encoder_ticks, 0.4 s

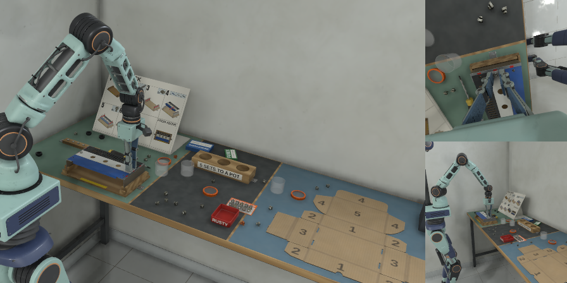R joints 35 37 27 112 -27 37 -83, 470 -109 90, 0 0 -100, -100 -2 0, 17. Torso joints 427. Base. Camera -780 -921 962, 83 33 -45, 41 -91 9
2450,2469,2351,3322,1746,2471,1104,17,427,0,0,2048

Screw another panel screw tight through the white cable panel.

2550,2508,2480,3323,1614,2511,645,17,427,0,0,2048
